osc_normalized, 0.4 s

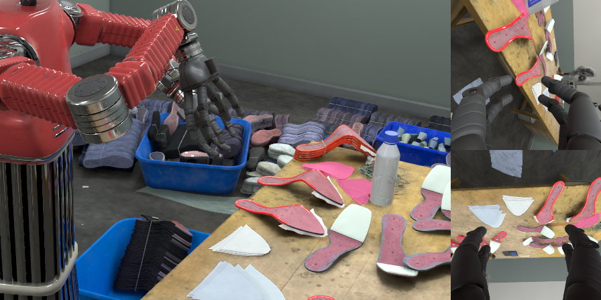R 501 -211 249, 45 -18 -87, 38 92 0, 126, tips 18 -74 147, 18 74 147, -18 74 147, -18 -74 147. L 502 14 111, 67 -56 -50, 20 -51 84, 48, tips 18 33 147, 18 -31 146, -18 -31 146, -18 30 147. Camera 603 -1710 827, -5 92 -39, 100 8 6

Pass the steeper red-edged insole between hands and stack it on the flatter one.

[0.000, 0.000, 0.000, 0.000, 0.000, 0.000, -1.00, 0.000, 0.000, 0.000, 0.000, 0.000, 0.000, 0.000, 0.000, 0.000, 0.000, 0.000, 0.000, 0.032, -0.012, -0.016, -0.080, -0.045, 0.034, 0.21, 0.000, 0.000, 0.000, 0.000, 0.000, 0.000, 0.000, 0.000, 0.000, 0.000, 0.000, 0.000]
